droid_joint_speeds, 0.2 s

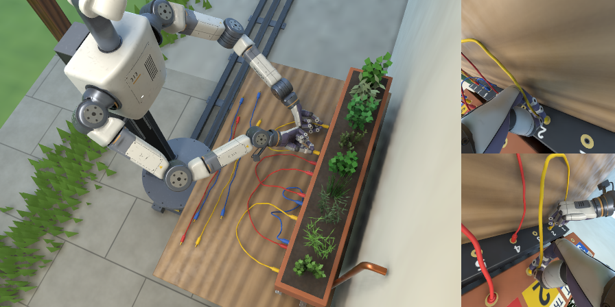R joints 49 6 -67 68 6 -34 -65, 717 68 142, 98 -9 -16, -1 84 -54, 0, tips 15 43 123, 25 49 125, 5 48 123, -10 43 56, -22 41 51. L joints 36 36 -58 69 45 -13 -112, 708 249 39, 98 13 -15, 0 75 66, 0, tips 13 -41 123, 22 -46 124, 4 -57 127, -10 -43 56, -22 -42 51. Torso joints 780. Base. Camera 799 -553 1422, -26 35 -90, 91 40 -10

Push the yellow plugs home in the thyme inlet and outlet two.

[0.00, 0.00, 0.00, 0.00, 0.00, 0.00, 0.00, 1.00, 0.000, 0.000, 0.000, 0.000, 0.000, 0.000, 0.000, 0.000, 0.000, 0.000, 0.000, 0.000, 0.000, 0.000, 0.000, 0.01, 0.00, -0.01, -0.01, 0.01, 0.01, 0.00, 1.00, 0.000, 0.000, 0.000, 0.000, 0.000, 0.000, 0.000, 0.000, 0.000, 0.000, 0.000, 0.000, 0.000, 0.000, 0.000, 0.000, 0.000, 0.000, 0.00]
